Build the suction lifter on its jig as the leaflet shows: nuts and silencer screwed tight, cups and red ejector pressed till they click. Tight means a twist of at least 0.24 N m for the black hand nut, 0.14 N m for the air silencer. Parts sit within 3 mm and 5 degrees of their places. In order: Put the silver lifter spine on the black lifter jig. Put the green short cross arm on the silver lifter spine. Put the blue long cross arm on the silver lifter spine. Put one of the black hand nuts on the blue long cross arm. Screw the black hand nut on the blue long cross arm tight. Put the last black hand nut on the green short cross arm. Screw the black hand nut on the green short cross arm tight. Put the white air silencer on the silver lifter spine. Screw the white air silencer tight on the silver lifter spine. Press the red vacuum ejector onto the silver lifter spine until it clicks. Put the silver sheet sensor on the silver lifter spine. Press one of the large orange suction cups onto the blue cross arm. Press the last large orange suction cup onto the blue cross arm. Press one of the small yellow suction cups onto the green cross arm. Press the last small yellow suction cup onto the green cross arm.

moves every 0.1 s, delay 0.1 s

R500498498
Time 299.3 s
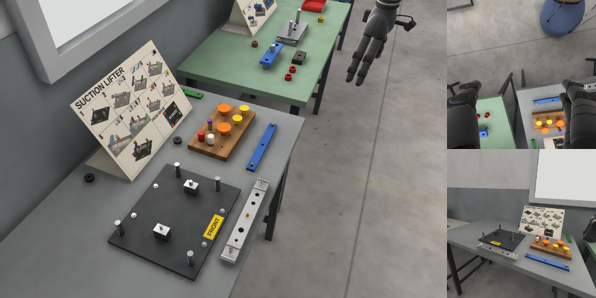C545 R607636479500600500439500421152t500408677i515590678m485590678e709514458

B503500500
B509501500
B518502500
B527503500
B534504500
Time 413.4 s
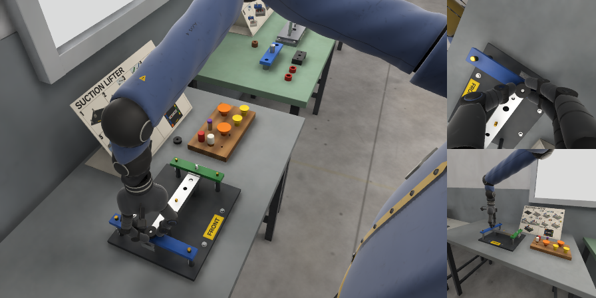C545 R453687366500600499400499490018t500478676i515516677m485522678e512561448

Rt500517493i500492496m500484495
Rt500506498i500497499m500494499
Rt500499500i500501500m500501500
Rt500498500i500502500m500502500
Rt500497500i500503500m500503500
Rt500497500i500505500m500504500
Rt500495500i500510500m500506500
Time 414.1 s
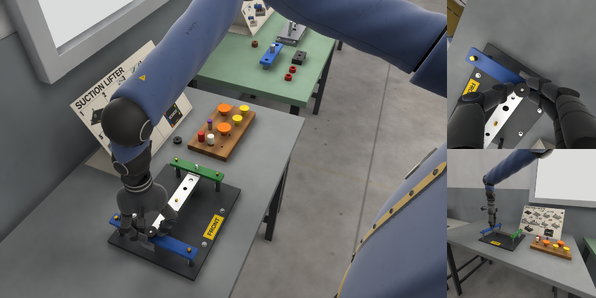C545 R452687366500600499400500491025t500474676i515520678m485525678e512561448

Rt500495500i500510500m500507500
Rt500498500i500509500
Ri500503501m500505501
Ri500499500
Ri500498500m500502501
hold
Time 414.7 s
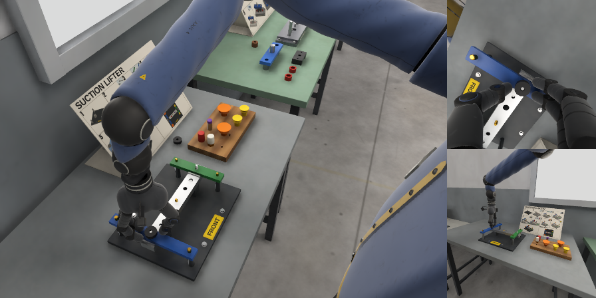C545 R453687367500600499400499491038t500470676i515529678m485532678e512561448

hold
R501493499m500500501
R501486499
R500475503500499500500m500497500
R500467510501497500500t500498500i500501500m500498499
R501468522501493500500e516476513
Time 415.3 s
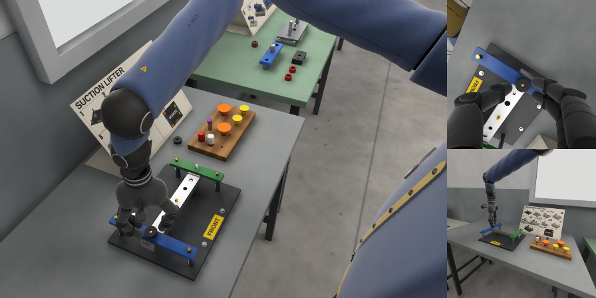C545 R453681367499600499400499490037t500470676i515529678m485532679e514557449

R502474534500489500500e522478520
R503486546500486499500e525487526
R502497554500483500500e526492527
R502503556500481500500
R502505557500479500500
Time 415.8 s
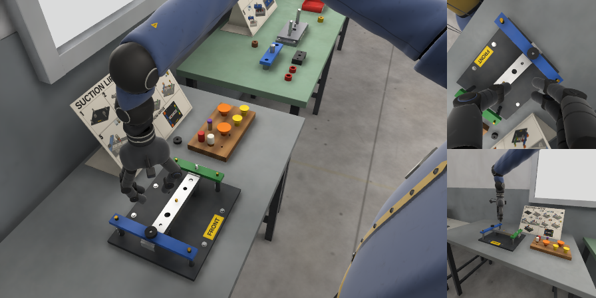C545 R453671389499600499405499468039t500469676i515530678m485530678e526547461

R503506556501478500500e524497522
R503507556501478501500e523495519
R503506556501477501500
R503506557501477501500
R502506557501477500500
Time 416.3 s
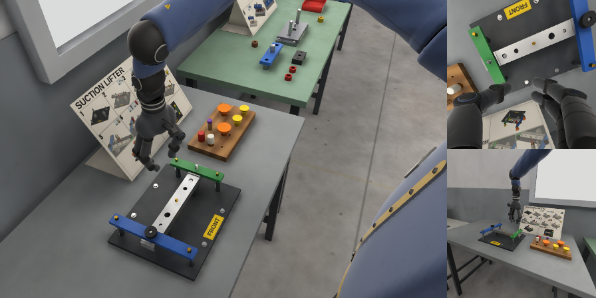C545 R455674421499600499427499432039t500469676i515530678m485530678e540544474

R502506556501477500500e516497511
R502507556501477501500e516498511
R503508555501478501500e514500510
R503511555501480501500e514514515
R503515551501482501500e512523516
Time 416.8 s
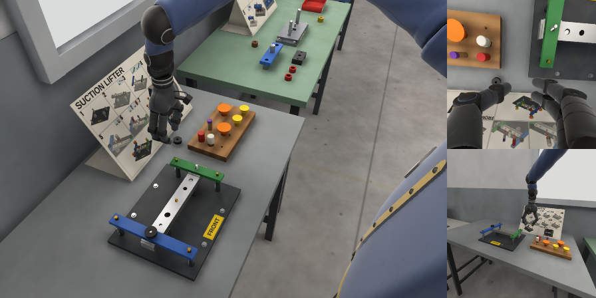C545 R455679450499600499459499409039t500469676i515530678m485530678e550543481

R503523541501484501500e506528513
R501526528502487501500e502532511
R501526514502491500500e498529507
R500523503501494500500e495520502
R500515498
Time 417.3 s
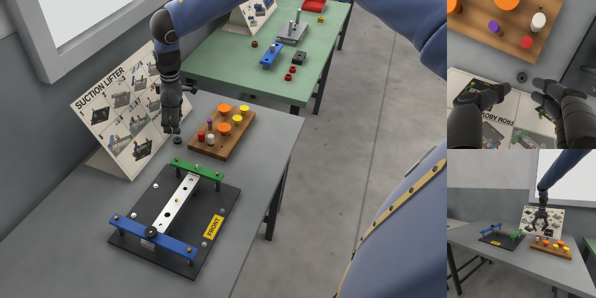C545 R457692474499600499490499400039t500469676i515530678m485530678e554556488

R501509498501499501500
R501504498
R500501498500500500500
hold
hold
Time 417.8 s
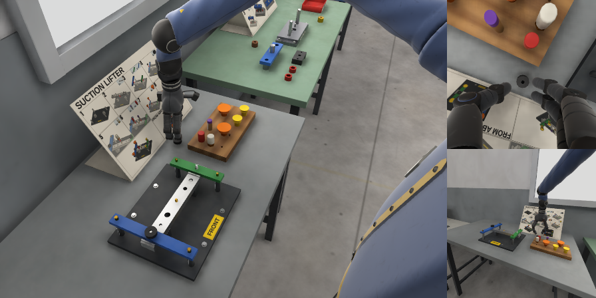C545 R457697474499600500493500400039t500469676i515530678m485530678e553560488

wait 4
R500498499
hold
hold
hold
R501506497501500500500
R502513496t500506499i500495499m500495499
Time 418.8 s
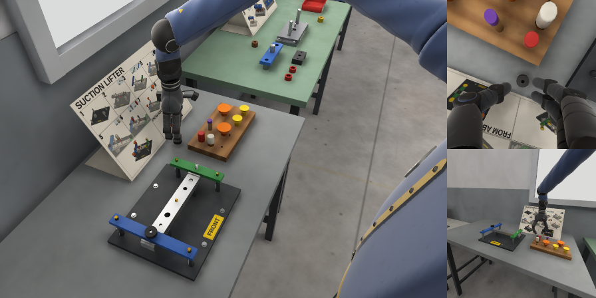C545 R456697474499600500493499400039t500469676i515530678m485530678e553560488

R501516497501500500500t500502500i500497500m500497500
R500514499t500505499i500496499m500496499
R501512499t500512497i500490498m500490498
R501508499t500502500i500499500m500499500
R501504499t500506499i500495499m500495499
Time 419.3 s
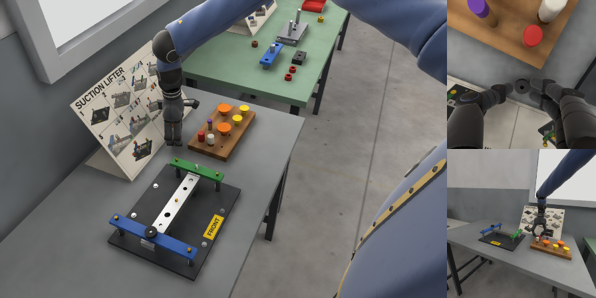C545 R457705474499600501493501400027t500475675i515524677m485525677e552565488

Rt500493503i500505502m500504502
Rt500493502i500505502m500504502
Rt500500501i500501501m500501501
Rt500514496i500490497m500491497
Rt500524491i500482494m500483494
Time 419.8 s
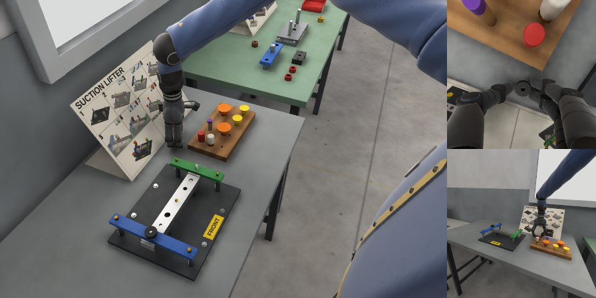C545 R457707474499600501493501400032t500472677i515526678m485526678e551566488

Rt500523490i500481493m500481493
Rt500521491i500482494
Rm500482494
hold
hold
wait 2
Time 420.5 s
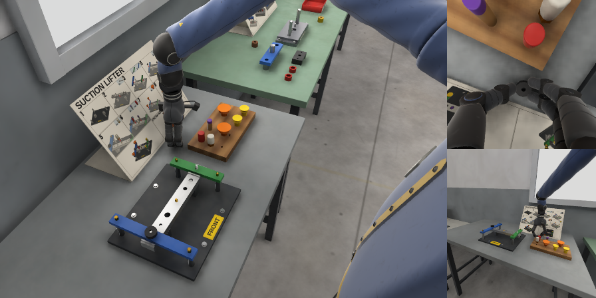C545 R457707474499600501493501400020t500479675i515521677m485522677e551566488

R500497498
R500493498
R500488499
R500484499e498491497
R500482498
R500487498
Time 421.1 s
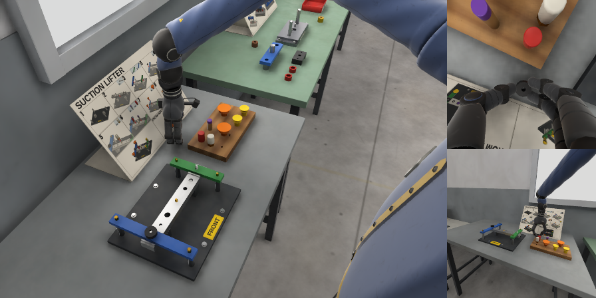C545 R457703474499600501493501400020t500479675i515521677m485522677e552563488

R501496499500500499500
hold
hold
R502496494500492500500
R505492488500483500500e504502503
